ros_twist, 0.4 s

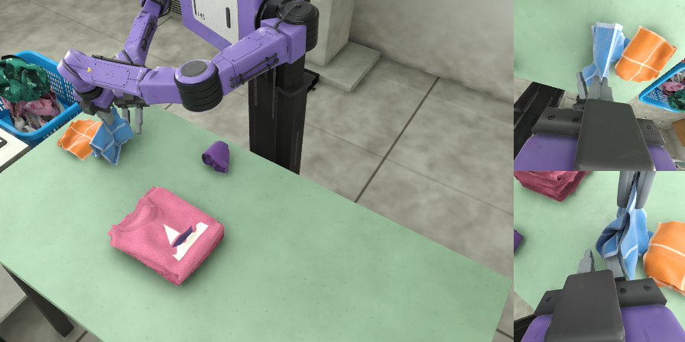R 404 -78 843, 51 63 -59, 78 -63 0, 25. L 464 -82 924, -18 -10 -98, 46 -89 0, 3. Base. Camera 802 919 1835, -43 -48 -76, -74 67 0

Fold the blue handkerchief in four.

right_twist: {linear: {x: -0.010, y: -0.011, z: 0.013}, angular: {x: 0.07, y: -0.07, z: -0.03}}
right_gripper: {position: 0.025}
left_twist: {linear: {x: 0.000, y: 0.000, z: 0.000}, angular: {x: 0.00, y: 0.00, z: 0.00}}
left_gripper: {position: 0.002}
cmd_vel: {linear: {x: 0.000, y: 0.000}, angular: {z: 0.000}}
